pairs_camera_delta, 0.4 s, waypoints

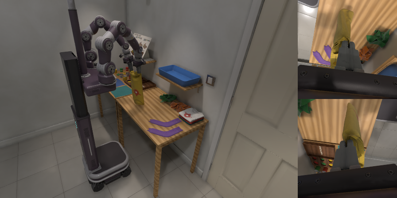R -91 -250 1524, 1 75 66, -67 49 -56, 3. L -169 -287 1587, 20 85 48, 68 -48 56, 2. Base. Camera 951, 2 -86 -50

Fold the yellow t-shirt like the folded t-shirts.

R: position x=+0 y=-11 z=+12 rotation rx=-1.0 ry=-8.3 rz=-5.0 grip=-3 | L: position x=-12 y=-4 z=-2 rotation rx=-1.4 ry=-8.6 rz=-4.8 grip=+1 | base forward=+0 left=+0 turn_left=+0.0
